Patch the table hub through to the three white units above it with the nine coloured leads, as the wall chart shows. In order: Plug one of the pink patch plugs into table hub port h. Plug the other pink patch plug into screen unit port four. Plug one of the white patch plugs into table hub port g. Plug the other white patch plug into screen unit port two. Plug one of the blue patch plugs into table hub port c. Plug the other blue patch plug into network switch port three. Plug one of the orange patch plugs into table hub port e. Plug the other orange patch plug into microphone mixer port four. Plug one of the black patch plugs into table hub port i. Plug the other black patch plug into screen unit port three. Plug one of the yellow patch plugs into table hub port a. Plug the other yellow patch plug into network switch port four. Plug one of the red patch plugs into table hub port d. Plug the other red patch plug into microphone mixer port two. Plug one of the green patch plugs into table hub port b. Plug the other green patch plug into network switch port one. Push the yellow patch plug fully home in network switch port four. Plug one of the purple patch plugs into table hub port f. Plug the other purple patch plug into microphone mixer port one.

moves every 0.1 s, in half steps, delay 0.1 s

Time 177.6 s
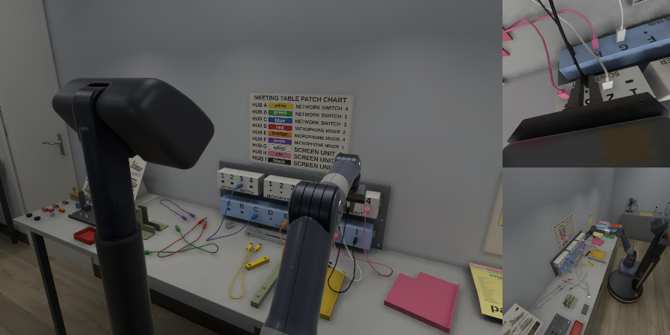C517 R584612489525585547411500546013e530561386

R508494502497502502500
R514494503497502502500
R515494505497502502500
R512496504497502502500
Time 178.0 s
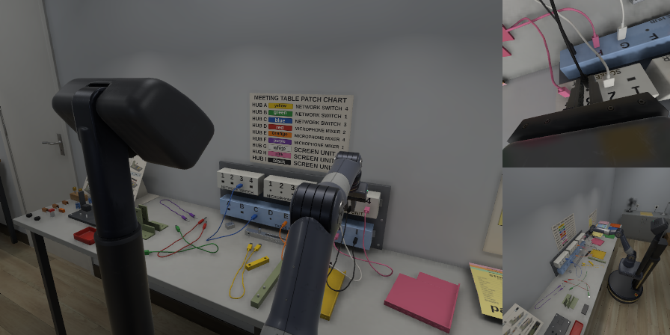C517 R586611490524586545412500548013e532564389

R510500505
R508502505
R506504506
R503500505
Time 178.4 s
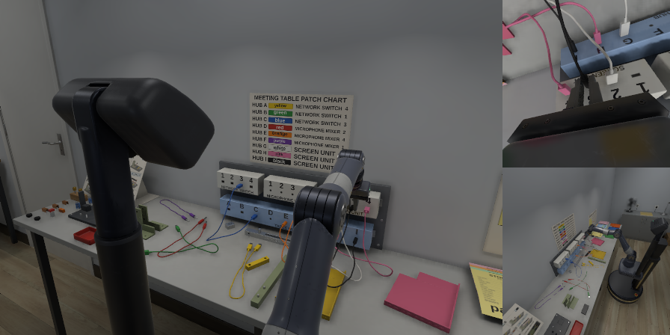C517 R588612492524587543412500548013e534566392

R503498505
R504498507
R507498512
R509498515
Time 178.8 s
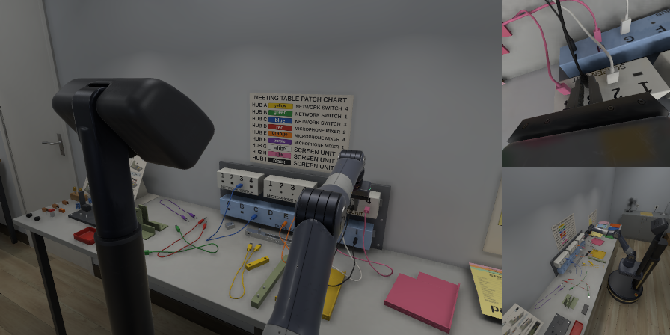C517 R588612493524587543412500548013e534568393

R510498520
R509498518
hold
hold
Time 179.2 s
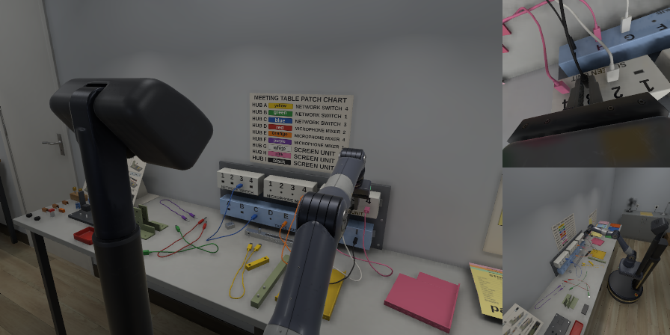C517 R589612494523588541412500548013e536571396

R504498507
R499498498
R498498497
hold
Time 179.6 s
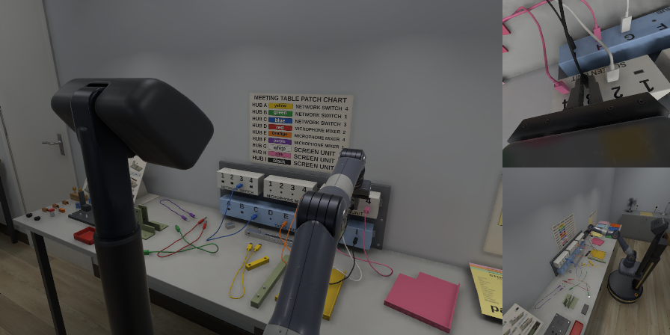C517 R589612494524587543413500548013e535569394

hold
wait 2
R500498500
R500498500500500500516
hold
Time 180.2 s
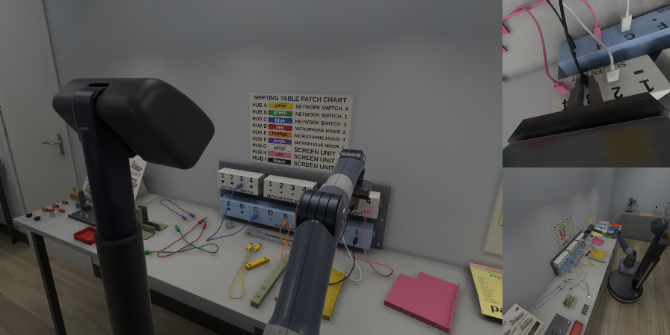C517 R589612494524587543413500548013e535569395

R500498500
hold
R500494496
R494480487
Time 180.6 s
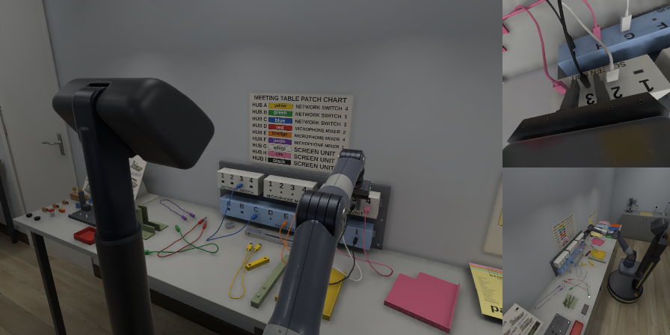C517 R589612495524587543413500548029e535569395

R490466476
R482468459
R477476446
R474486434
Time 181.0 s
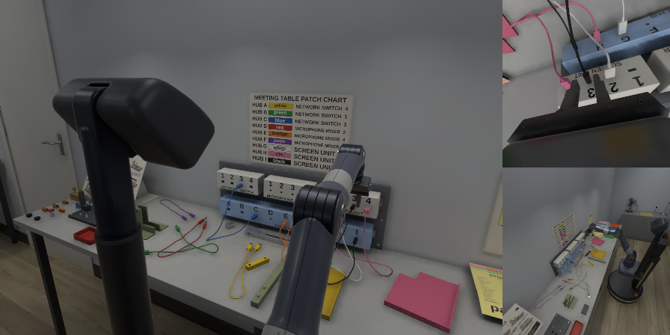C517 R585606487524587543413500548029e531562387

R475496428
R480502437
R486502454
R494500475
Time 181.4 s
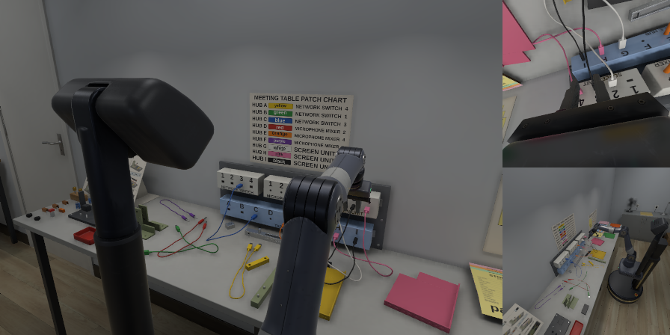C517 R581606475524587543413500548029e526555377

hold
R499498498
hold
hold
hold
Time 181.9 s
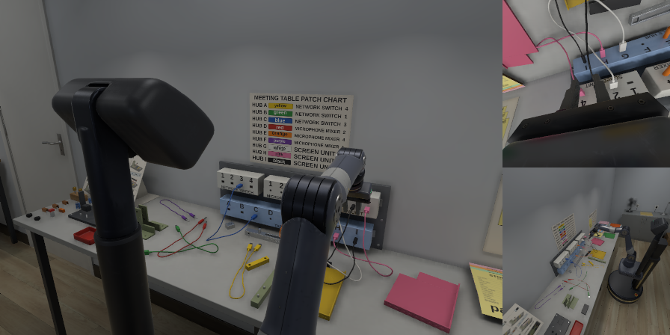C517 R581606473524587543413500548029e525553374

hold
R501498497
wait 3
B500502500
B500508500
B500518500
B500528500
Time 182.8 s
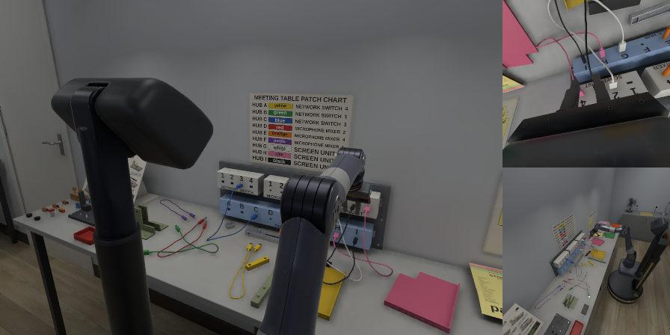C517 R580606474524587543413500548029e524553375

B500536500
B500543500
B500549501
B500556501
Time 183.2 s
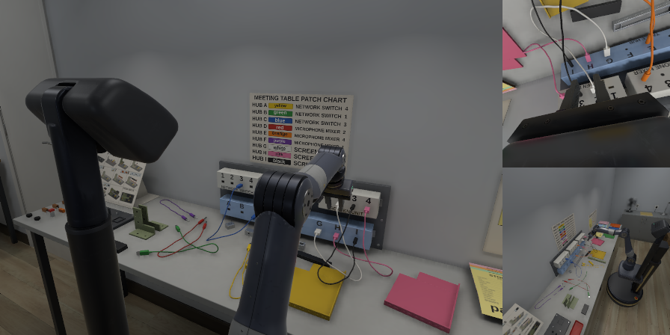C517 R566606481524587543412500548029e511553381

B500561500
B500565500
B499567501
B499569501
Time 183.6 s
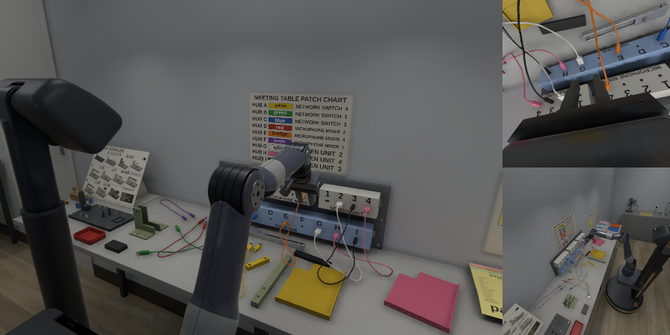C517 R540606495524587543412500548029e481553397

B500570500
B500568500
B500565501
B500561501
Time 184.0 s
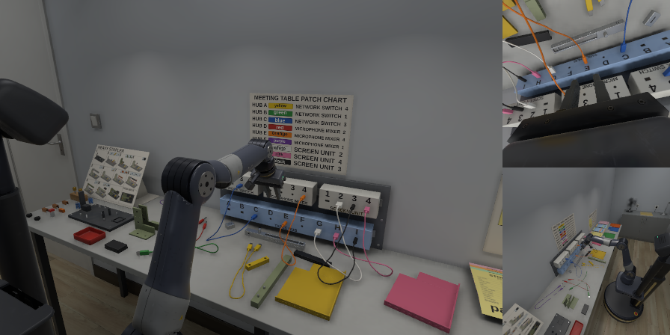C517 R516606507524587543412500548029e460553407

B500556500
B500550500
B500543501
B500536501
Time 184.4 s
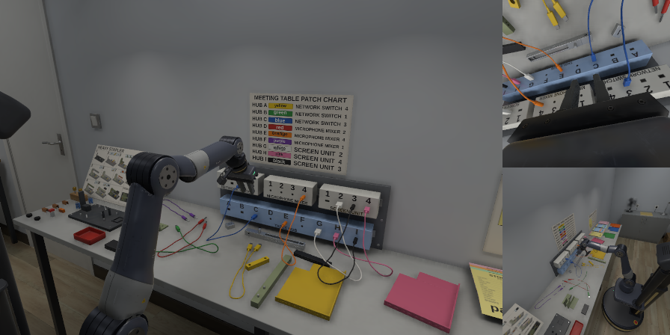C517 R491606520524587543412500548029e434553421

B500528500
B500519500
B500509500
hold
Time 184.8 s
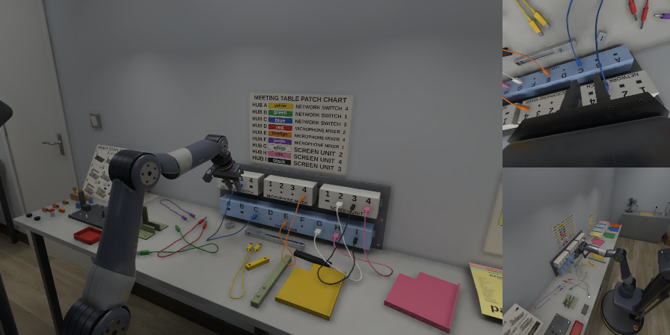C517 R481606525524587543412500548029e426553425

hold
hold
hold
R512524481502494499503
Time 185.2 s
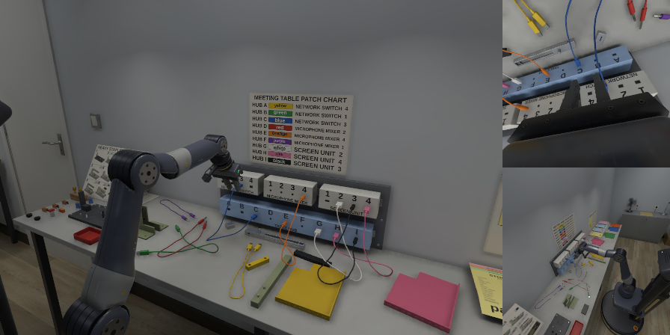C517 R481606524524587543412500548029e426553425

R524552462502488499500
R533568450502484499500
R535574446502480499500
R538578442502480499500
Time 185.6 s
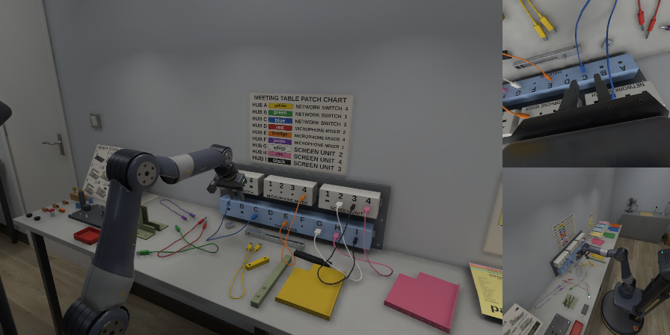C517 R486615518521586546409500541032e427552421

R537578445503482498500
R531578454502484499500
R525576460502486499500
R517566471502490499500
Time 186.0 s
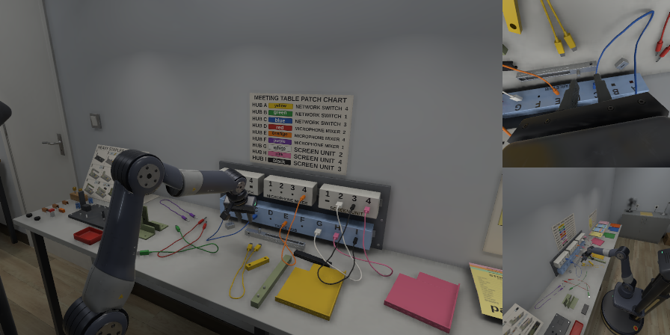C517 R493633507515585550404500528032e432552418

R513554478500494500500
R507530489
hold
hold
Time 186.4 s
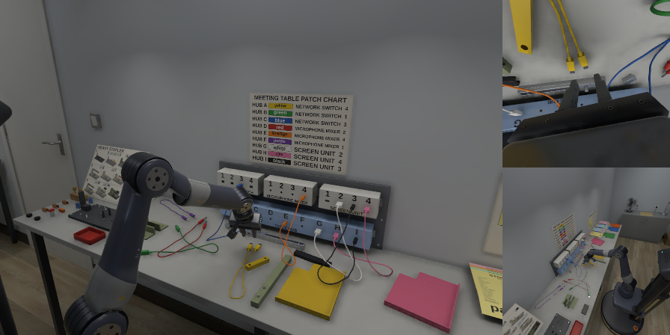C517 R496644502512585552403500523032e436554419

hold
R500516516500498500491
R502536531
R502548534500498500500
R502544527502498499500
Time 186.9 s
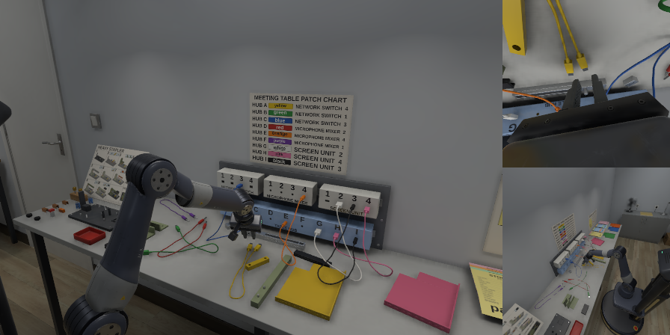C517 R496648505511585551402500522023e438556423

R501536513
R500526500
R497516488
R496508477
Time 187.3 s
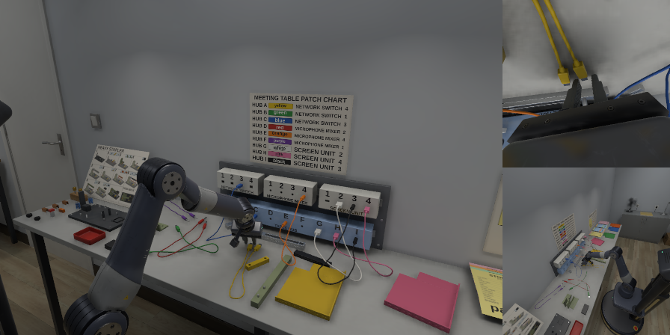C517 R497657509511585552402500521023e442560427

R494502471
R493498469
R497498479
hold
